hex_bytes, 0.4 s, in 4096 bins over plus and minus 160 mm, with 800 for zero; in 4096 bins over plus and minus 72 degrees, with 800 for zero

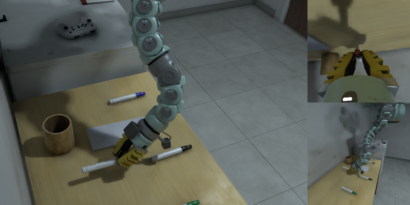R -50 740 616, -64 70 -31, 43 -1 -90, 12. Camera 1553, 4 66 75, 100 -5 0

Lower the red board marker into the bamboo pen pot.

75F8117388018008DEEC7
